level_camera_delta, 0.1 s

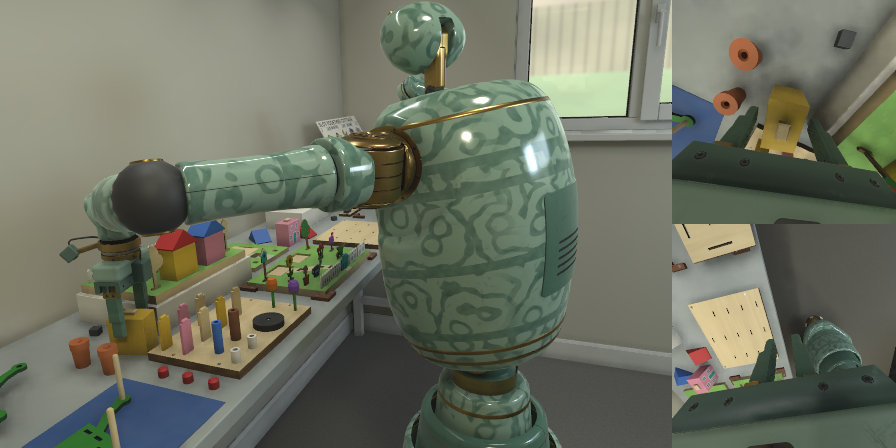R 221 214 1483, 0 100 1, 92 0 -38, 22. L -385 378 829, 0 100 -1, 12 1 99, 70. Base. Camera 420, -1 25 97, 100 5 0

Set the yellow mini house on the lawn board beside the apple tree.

R500500500 L500503500500500500500 B500500500
